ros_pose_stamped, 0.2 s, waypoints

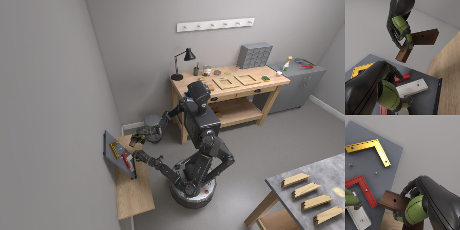R 527 -121 173, 73 10 -68, 67 -28 68, 23, tips 16 21 124, 16 72 125, 7 45 63, -10 43 56, -22 42 51. L 542 -3 108, 69 -36 -63, -25 69 -67, 27, tips 15 -18 124, 15 -76 125, 7 -43 74, -10 -41 64, -22 -39 59. Base. Camera 484 805 1227, -22 -72 -66, -96 29 0
right_pose: {position: {x: 0.5271, y: -0.1212, z: 0.1730}, orientation: {x: 0.721, y: 0.565, z: 0.348, w: 0.201}}
right_gripper: {position: 0.0226}
right_thumb: {thumb_x: 0.0162, thumb_y: 0.0207, thumb_z: 0.1245}
right_index: {index_x: 0.0160, index_y: 0.0718, index_z: 0.1251}
right_middle: {middle_x: 0.0066, middle_y: 0.0448, middle_z: 0.0625}
right_ring: {ring_x: -0.0103, ring_y: 0.0431, ring_z: 0.0559}
right_little: {little_x: -0.0221, little_y: 0.0418, little_z: 0.0506}
left_pose: {position: {x: 0.5419, y: -0.0027, z: 0.1084}, orientation: {x: -0.253, y: 0.866, z: -0.298, w: 0.311}}
left_gripper: {position: 0.0269}
left_thumb: {thumb_x: 0.0152, thumb_y: -0.0179, thumb_z: 0.1244}
left_index: {index_x: 0.0151, index_y: -0.0762, index_z: 0.1251}
left_middle: {middle_x: 0.0066, middle_y: -0.0434, middle_z: 0.0741}
left_ring: {ring_x: -0.0098, ring_y: -0.0410, ring_z: 0.0638}
left_little: {little_x: -0.0216, little_y: -0.0393, little_z: 0.0589}
base: {forward: 0.0000, left: 0.0000, turn_left: 0.000}

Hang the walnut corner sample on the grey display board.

right_pose: {position: {x: 0.5329, y: -0.1001, z: 0.1875}, orientation: {x: 0.666, y: 0.622, z: 0.349, w: 0.219}}
right_gripper: {position: 0.0076}
right_thumb: {thumb_x: 0.0181, thumb_y: 0.0427, thumb_z: 0.1194}
right_index: {index_x: 0.0182, index_y: 0.0508, index_z: 0.1194}
right_middle: {middle_x: 0.0066, middle_y: 0.0448, middle_z: 0.0624}
right_ring: {ring_x: -0.0104, ring_y: 0.0433, ring_z: 0.0558}
right_little: {little_x: -0.0218, little_y: 0.0418, little_z: 0.0505}
left_pose: {position: {x: 0.5327, y: 0.0397, z: 0.1150}, orientation: {x: -0.253, y: 0.866, z: -0.298, w: 0.311}}
left_gripper: {position: 0.0259}
left_thumb: {thumb_x: 0.0149, thumb_y: -0.0186, thumb_z: 0.1244}
left_index: {index_x: 0.0151, index_y: -0.0756, index_z: 0.1251}
left_middle: {middle_x: 0.0066, middle_y: -0.0435, middle_z: 0.0738}
left_ring: {ring_x: -0.0098, ring_y: -0.0410, ring_z: 0.0646}
left_little: {little_x: -0.0214, little_y: -0.0393, little_z: 0.0588}
base: {forward: -0.0001, left: 0.0000, turn_left: 0.000}
